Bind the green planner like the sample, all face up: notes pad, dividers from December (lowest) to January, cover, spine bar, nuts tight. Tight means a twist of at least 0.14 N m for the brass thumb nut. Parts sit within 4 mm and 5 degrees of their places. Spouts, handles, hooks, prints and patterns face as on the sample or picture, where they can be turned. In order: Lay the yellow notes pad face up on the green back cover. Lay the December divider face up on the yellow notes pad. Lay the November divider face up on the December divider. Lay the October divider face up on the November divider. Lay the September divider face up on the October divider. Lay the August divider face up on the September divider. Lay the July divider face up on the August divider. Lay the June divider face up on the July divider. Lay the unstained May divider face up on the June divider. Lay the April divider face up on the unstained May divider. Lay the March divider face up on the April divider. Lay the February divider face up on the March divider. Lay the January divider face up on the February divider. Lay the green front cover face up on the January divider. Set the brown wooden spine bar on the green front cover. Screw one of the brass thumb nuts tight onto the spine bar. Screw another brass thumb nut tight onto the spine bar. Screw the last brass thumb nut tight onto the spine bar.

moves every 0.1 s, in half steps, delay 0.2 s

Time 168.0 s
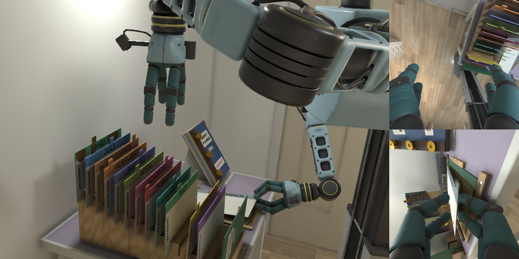C519 R562655526405528514527596493014t519485631i519516632m481515631r481486631e603577560 L489550420500600500511500599112t519566631i519434631m481434631r481566631e526515357

R502404493522476516500
R482388498528472520500e483452565
R462380500531470521500e472442571
R446380504531470523500
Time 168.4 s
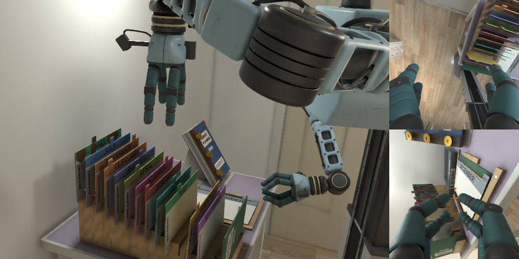C519 R566644524403522508523597504014t519485631i519515631m481515631r481486631e605573565 L489550420500600500511500599112t519566631i519434631m481434631r481566631e526515357

R436382503531468523500
R430382505531468523500
R428382506532468525500
R428382506532468525500
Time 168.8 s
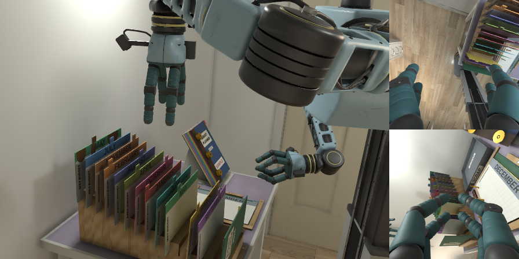C519 R558624524401511494510597524013t519485631i519515631m481515631r481485631e600561577 L489550420500600500511500599112t519566631i519434631m481434631r481566631e526515357

R427382504532468525500
R425382505533468522500
R425380505533468522500
R425380505533468522500
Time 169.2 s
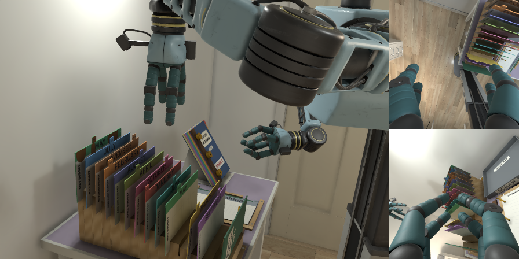C519 R545604524403502477492590542013t519485631i519515631m481515631r481485631e596545587 L489550420500600500511500599112t519566631i519434631m481434631r481566631e526515357

R427382504531468523500
R427388504531468523500
R427406502531470521500
R424426501531470521500
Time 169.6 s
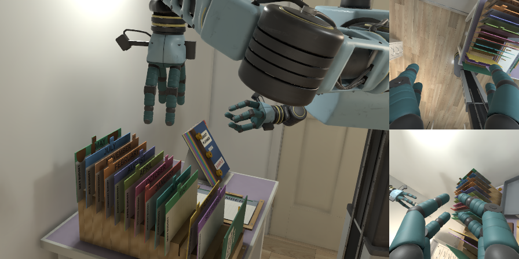C519 R532583525409497459472579555013t519485631i519515631m481515631r481485631e594524591 L489550420500600500511500599112t519566631i519434631m481434631r481566631e526515357

R419458499531470521500
R414486496531468521500
R409508495533470520500
R408518496533470520500
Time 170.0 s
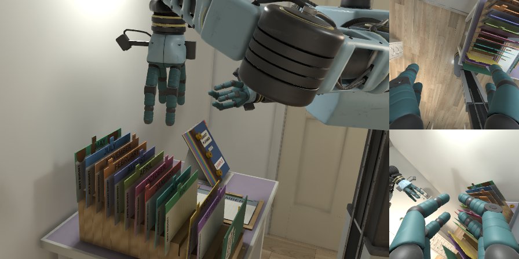C519 R519570524419495442452563561013t519485631i519515631m481515631r481485631e595512591 L489550420500600500511500599112t519566631i519434631m481434631r481566631e526515357

R408524496533472520500
R407524494533472520500
R406524492533472520500
R406526492532472519500
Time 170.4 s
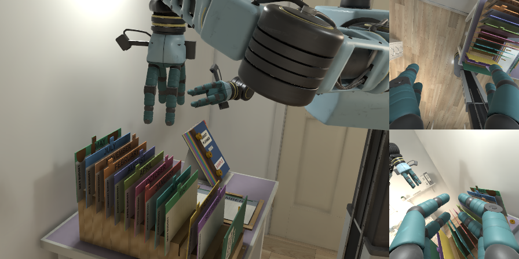C519 R503572523432498426434545560013t519485631i519515631m481515631r481485631e591523592 L489550420500600500511500599112t519566631i519434631m481434631r481566631e527515357

R406526492534472518500
R408526492534472518500e410558474
R410526491534472518500
R414526490532472519500
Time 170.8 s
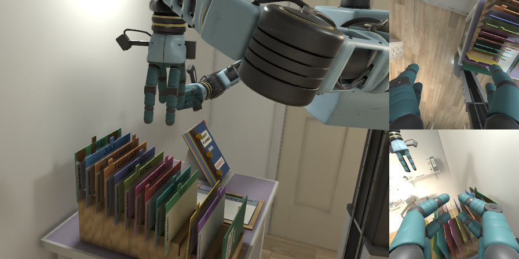C519 R487577522446505416419525553013t519485631i519515631m481515631r481485631e581538589 L489550420500600500511500599112t519566631i519434631m481434631r481566631e527515356

R424534488529476515500
R441544489524482513500
R463558490515488507500
R480568490508494506500
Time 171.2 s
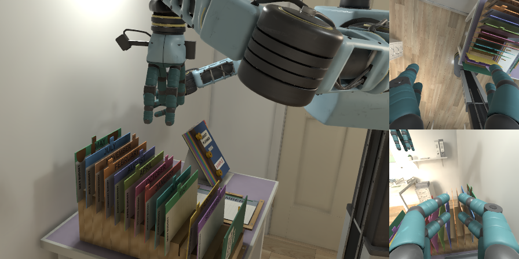C519 R472582520460516410409506541013t519485631i519515631m481515631r481485631e565545583 L489550420500600500511500599112t519566631i519434631m481434631r481566631e527515356

R490572489
R495568487
R497558486
R497550484
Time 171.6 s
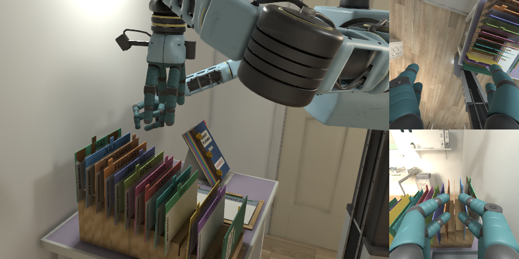C519 R466593519465520409407500536013t519485631i519515631m481515631r481485631e556551577 L489550420500600500511500599112t519566631i519434631m481434631r481566631e527515356

R496542482
R495536480
R495530480
R496526482
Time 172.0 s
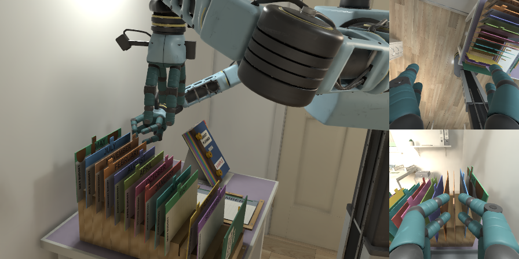C519 R465602516464520409407500536013t519485631i519515631m481515631r481485631e553556572 L489550420500600500511500599112t519566631i519434631m481434631r481566631e527515356

R498518488
R499512492
hold
R503502497
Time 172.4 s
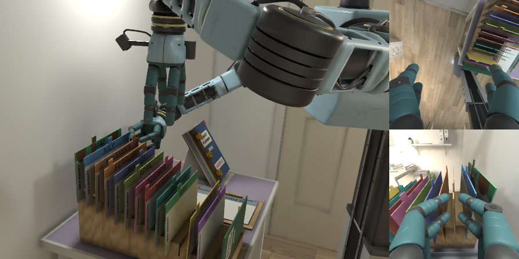C519 R464607513464520409407500536013t519485631i519515631m481515631r481485631e551559568 L489550420500600500511500599112t519566631i519434631m481434631r481566631e527515356

hold
hold
hold
Rt500505500i500494500m500495500r500504501
hold
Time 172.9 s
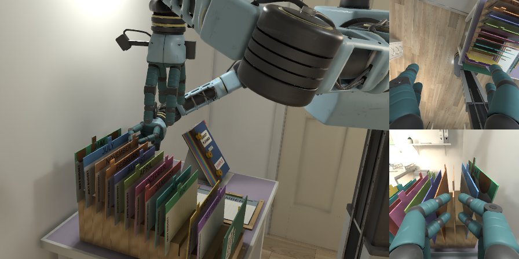C519 R464608513464520409407500536012t519486631i519514631m481515631r481485631e550559567 L489550420500600500511500599112t519566631i519434631m481434631r481566631e527515356

Rt500505500i500494500m500495500r500504500
Rt500505500i500494500m500495500r500506500
Rt500505500i500495500m500495500r500506500
Rt499500500i500499500m500495500
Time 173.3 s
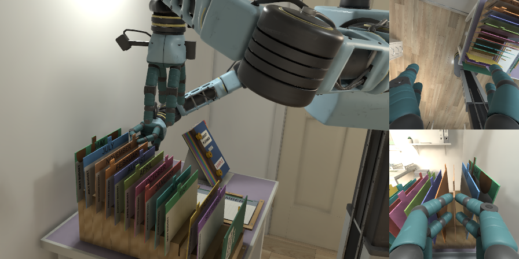C519 R464608513464521409407500536001t519492631i519509632m481510631r481489631e551559567 L489550420500600500511500599112t519566631i519434631m481434631r481566631e527515356

Rt500505498i500491496m500492497r500506497
Rt500514492i500478487m500480488r500519489
Rt500522486i500468477m500469478r500529479
Rt500523485i500466475m500468476r500531477
R502494499t500522486i500467476r500530478
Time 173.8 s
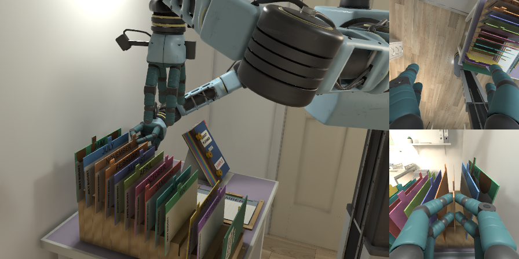C519 R464608513464521409407500537000t518493631i519506631m481507631r481494631e551559567 L489550420500600500511500599112t519566631i519434631m481434631r481566631e527515356

R502484499
R503464501t500521487m500469477
R504440501
R506416504
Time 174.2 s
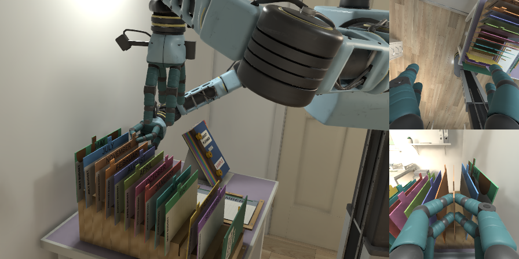C519 R464607513464521409407500537000t518494630i519506631m481506631r481495630e551559568 L489550420500600500511500599112t519566631i519434631m481434631r481566631e527515356

R506392506
R508376512
R508366516
R511366519
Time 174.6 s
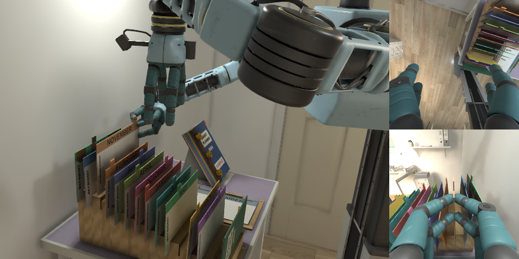C519 R464593513464521409407500537000t518494630i519506631m481506631r481495630e554553574 L489550420500600500511500599112t519566631i519434631m481434631r481566631e527515356

R515370520497500499500e518422538
R526388521493504498500e526418538
R540412524487510494500
R559444528480516492500
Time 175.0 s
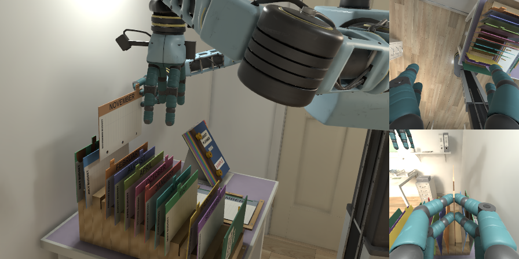C519 R466570517464521409407500537000t518494630i519506631m481506631r481495630e558541582 L489550420500600500511500599112t519566631i519434631m481434631r481566631e527515356

R574472531473522488500
R586492534468524488500
R592502534466526487500
R594508533466528487500
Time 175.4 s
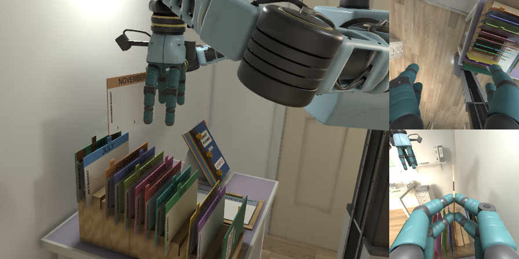C519 R476561522455512412412510546000t518494630i519506631m481506631r481495630e569532589 L489550420500600500511500599112t519566631i519434631m481434631r481566631e527515356

R593510531465528485500
R595516529465528485500
R593522525465528485500
R594532520466530487500
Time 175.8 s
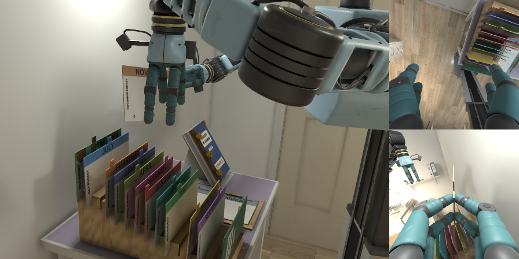C519 R491562528441500419423528557000t518494630i519506631m481506631r481495630e587526592 L489550420500600500511500599112t519566631i519434631m481434631r481566631e527515356

R594544514466530487500
R595554511466530487500
R596560507466528487500
R595562505465528485500
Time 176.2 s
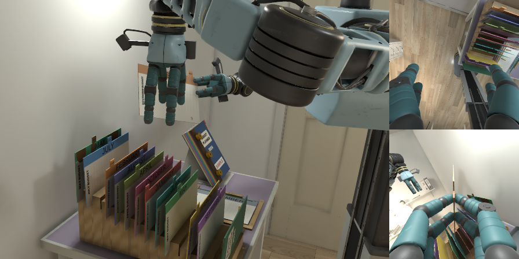C519 R507567532427491432437547562000t518494630i519506631m481506631r481495630e596519591 L489550420500600500511500599112t519566631i519434631m481434631r481566631e527515356

R594562503465528485500
R596562503465530485500
R596562503466530487500
R593566499466528487500
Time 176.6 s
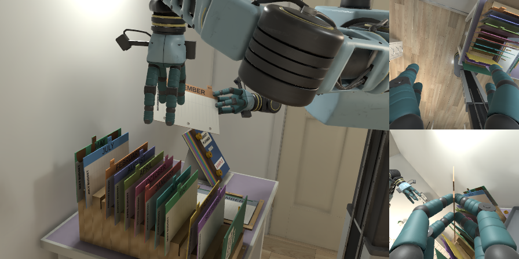C519 R523578534415486449453565560000t518494630i519506631m481506631r481495630e597520591 L489550420500600500511500599112t519566631i519434631m481434631r481566631e526515357

R590570496466528487500
R583574490466528487500
R580578485466530487500e467608478
R576580480466528487500e474614467
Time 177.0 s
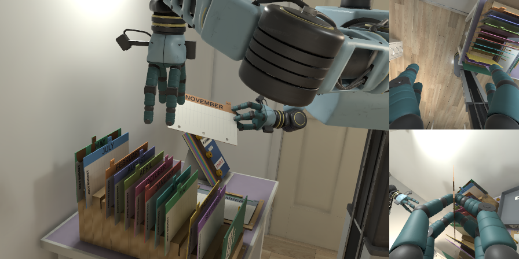C519 R538589535406485468470579553000t518494630i519506631m481506631r481495630e594530591 L489550420500600500511500599112t519566631i519434631m481434631r481566631e526515357

R573582479465528485500e489612457
R569586478463528485500e515604450
R565590480466530487500e532598445
R555598483466530487500e547588439 Le502494499
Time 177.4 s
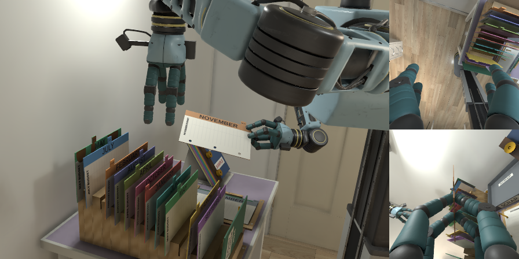C519 R551603533401490488485591539000t518494630i519506631m481506631r481495630e590548586 L489550420500600500511500599112t519566631i519434631m481434631r481566631e526515357

R541606490468528486500e554576437
R527612497470524487500e557562433
R516616503476522487500e548556432
R510610505482516489500
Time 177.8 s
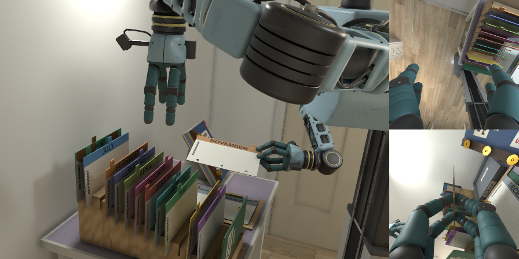C519 R559621531400496506498598521000t518494630i519506631m481506631r481495630e597564576 L489550420500600500511500599112t519566631i519434631m481434631r481566631e527514356

R506594504489512491500
R503570503
R501546502497504497500
R502528499
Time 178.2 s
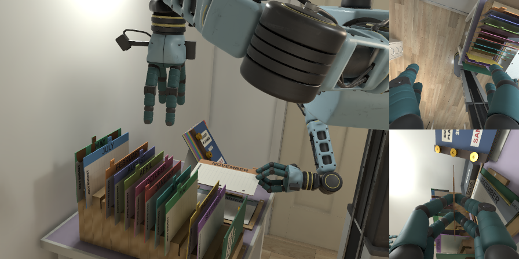C519 R561639532401502515504599511000t518494630i519506631m481506631r481495630e603573565 L489550420500600500511500599112t519566631i519434631m481434631r481566631e527514356

hold
R502504499
hold
hold
